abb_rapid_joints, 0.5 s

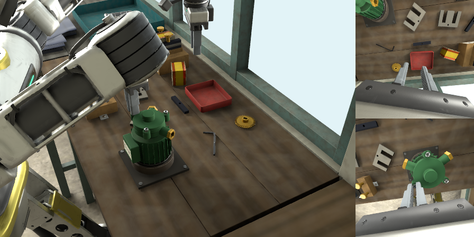R joints 116 -13 -103 92 -64 72 74, 289 137 158, 0 0 -100, 40 -92 1, 9. L joints 121 54 -116 89 108 -90 31, 474 321 216, 0 0 -100, 0 100 0, 34. Torso joints 373. Base. Camera 326 -605 679, 8 79 -60, 99 -12 -3
T_ROB_R: MoveAbsJ [116.5,-12.8,-103.1,92.4,-63.7,71.8,74.5], vmax, fine, tool0;
T_ROB_R: g_MoveTo 8.8;
T_ROB_L: MoveAbsJ [121.0,54.0,-116.0,88.7,107.8,-90.4,30.9], vmax, fine, tool0;
T_ROB_L: g_MoveTo 33.7;
Set_torso [373.0];
Set_base [0.0,0.0,0.0];

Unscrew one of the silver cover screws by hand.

T_ROB_R: MoveAbsJ [108.5,-11.4,-97.0,92.1,-71.8,79.0,9.2], vmax, fine, tool0;
T_ROB_R: g_MoveTo 0.0;
